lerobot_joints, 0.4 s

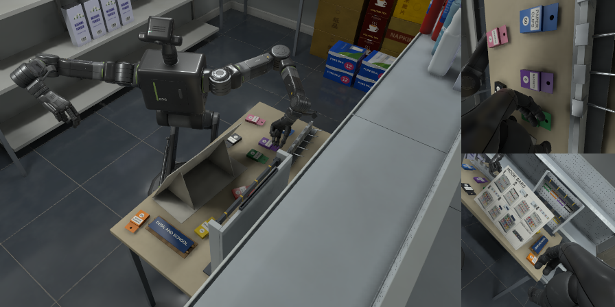R joints 139 72 -106 94 136 -85 -45, 407 -316 346, 2 8 -100, 27 96 8, 30, tips 15 37 124, 21 83 125, 0 83 126, -9 33 67, -19 34 61. L joints 89 132 -93 115 -63 83 -4, 163 515 97, 66 -17 -73, 70 49 52, 30, tips 15 -24 124, 24 -70 125, 6 -69 125, -10 -40 66, -22 -39 59. Torso joints 232. Base. Camera 1401 458 1279, -69 -10 -71, -14 99 0
{"right_j1.pos": 138.5, "right_j2.pos": 71.7, "right_j3.pos": -106.2, "right_j4.pos": 94.1, "right_j5.pos": 136.3, "right_j6.pos": -84.9, "right_j7.pos": -45.0, "right_grip.pos": 32, "right_thumb_x.pos": 15.3, "right_thumb_y.pos": 37.2, "right_thumb_z.pos": 124.3, "right_index_x.pos": 21.2, "right_index_y.pos": 82.7, "right_index_z.pos": 125.4, "right_middle_x.pos": -0.1, "right_middle_y.pos": 82.6, "right_middle_z.pos": 126.0, "right_ring_x.pos": -8.7, "right_ring_y.pos": 32.6, "right_ring_z.pos": 67.2, "right_little_x.pos": -19.3, "right_little_y.pos": 34.2, "right_little_z.pos": 60.6, "left_j1.pos": 88.7, "left_j2.pos": 132.3, "left_j3.pos": -93.4, "left_j4.pos": 115.4, "left_j5.pos": -63.0, "left_j6.pos": 82.5, "left_j7.pos": -3.8, "left_grip.pos": 31, "left_thumb_x.pos": 14.6, "left_thumb_y.pos": -24.4, "left_thumb_z.pos": 124.0, "left_index_x.pos": 24.1, "left_index_y.pos": -69.5, "left_index_z.pos": 125.2, "left_middle_x.pos": 6.4, "left_middle_y.pos": -69.2, "left_middle_z.pos": 125.3, "left_ring_x.pos": -10.0, "left_ring_y.pos": -40.2, "left_ring_z.pos": 66.1, "left_little_x.pos": -21.6, "left_little_y.pos": -39.3, "left_little_z.pos": 59.1, "t1.pos": 231.9, "forward.pos": 0.0, "left.pos": 0.0, "turn_left.pos": 0.0}

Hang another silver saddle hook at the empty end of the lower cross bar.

{"right_j1.pos": 138.6, "right_j2.pos": 71.8, "right_j3.pos": -106.2, "right_j4.pos": 94.1, "right_j5.pos": 136.3, "right_j6.pos": -84.9, "right_j7.pos": -45.0, "right_grip.pos": 32, "right_thumb_x.pos": 15.1, "right_thumb_y.pos": 37.7, "right_thumb_z.pos": 124.4, "right_index_x.pos": 21.9, "right_index_y.pos": 82.6, "right_index_z.pos": 125.4, "right_middle_x.pos": -0.1, "right_middle_y.pos": 82.7, "right_middle_z.pos": 126.1, "right_ring_x.pos": -8.9, "right_ring_y.pos": 32.3, "right_ring_z.pos": 67.9, "right_little_x.pos": -18.6, "right_little_y.pos": 34.3, "right_little_z.pos": 60.4, "left_j1.pos": 81.4, "left_j2.pos": 128.0, "left_j3.pos": -89.4, "left_j4.pos": 110.1, "left_j5.pos": -62.4, "left_j6.pos": 86.3, "left_j7.pos": 11.1, "left_grip.pos": 31, "left_thumb_x.pos": 14.7, "left_thumb_y.pos": -24.1, "left_thumb_z.pos": 124.0, "left_index_x.pos": 24.1, "left_index_y.pos": -69.7, "left_index_z.pos": 125.3, "left_middle_x.pos": 6.4, "left_middle_y.pos": -69.3, "left_middle_z.pos": 125.4, "left_ring_x.pos": -10.1, "left_ring_y.pos": -40.3, "left_ring_z.pos": 66.2, "left_little_x.pos": -21.3, "left_little_y.pos": -39.3, "left_little_z.pos": 59.2, "t1.pos": 231.8, "forward.pos": 0.0, "left.pos": 0.0, "turn_left.pos": 0.0}
